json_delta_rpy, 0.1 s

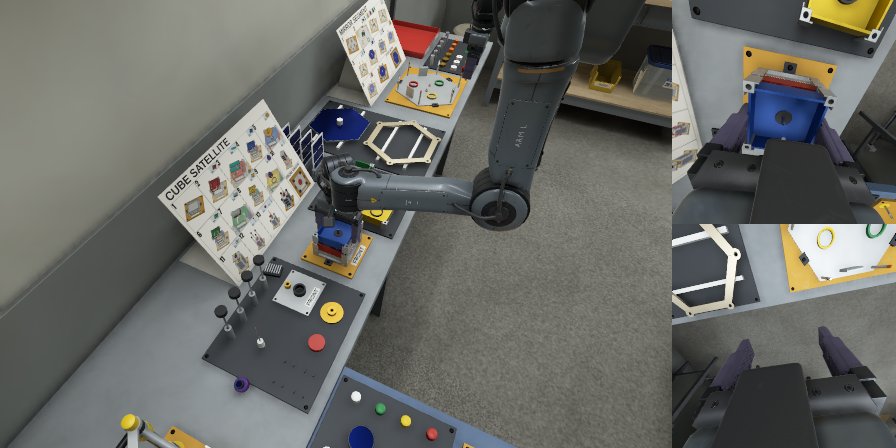R 170 -440 215, 0 0 -100, 0 -100 0, 94. L 317 271 75, 0 0 -100, -100 0 0, 87. Base. Camera 48 858 862, 28 -59 -76, -90 -43 0

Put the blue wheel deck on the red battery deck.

{"left": {"position": {"x": 0.1, "y": -0.4, "z": -1.3}, "rotation": {"roll": 0.1, "pitch": -0.2, "yaw": 0.0}, "grip": 0.82}}
